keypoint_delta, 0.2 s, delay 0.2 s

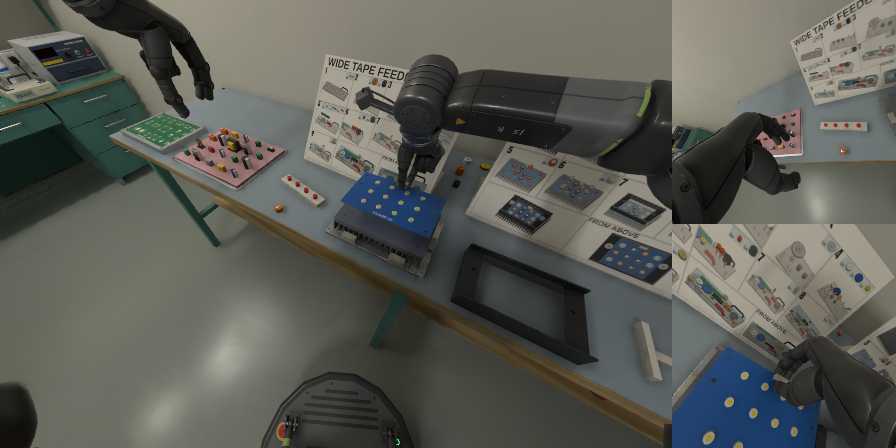R 151 335 401, -8 99 -12, 56 15 82, 5, tips 14 37 124, 23 56 125, 5 57 125, -10 43 56, -22 42 51. L -234 150 389, 0 100 0, -11 -1 -99, 51, tips 15 -13 124, 24 -78 126, 6 -81 125, -10 -40 66, -22 -39 60. Base. Head 4 42. Camera 451, -1 77 64, 100 1 0

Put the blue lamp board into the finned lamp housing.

R500509500503501504498499496t503522491i498488495m500491496r500500500l501499501 L549567529501500517500499483t500492500i500508500m500511500r500500500l500500500 B500500500
